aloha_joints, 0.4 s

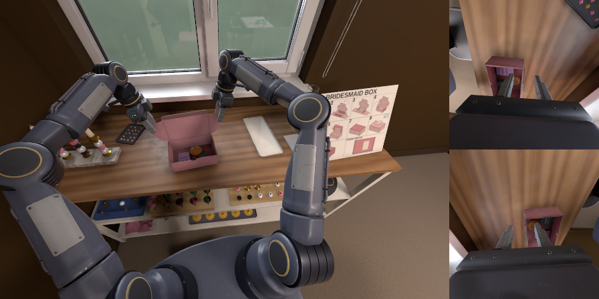R joints 7 50 41 50 -37 91 -66, 607 -131 169, 0 23 -97, -100 1 0, 44. L joints 12 53 52 51 -45 93 -63, 606 144 167, 0 -23 -97, 100 1 0, 43. Torso joints 373. Base. Head -14 50. Camera 49 -18 622, 62 -15 -77, -24 -97 0
[0.208, 0.917, 0.914, 0.897, -0.789, 1.622, -1.101, 0.39, 0.116, 0.878, 0.715, 0.876, -0.640, 1.580, -1.149, 0.40, 0.373, 0.000, 0.000, 0.000, -0.243, 0.874]

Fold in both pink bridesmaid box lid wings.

[0.208, 0.916, 0.915, 0.901, -0.790, 1.616, -1.105, 0.39, 0.110, 0.881, 0.714, 0.876, -0.645, 1.576, -1.155, 0.40, 0.373, 0.000, 0.000, 0.000, -0.243, 0.874]
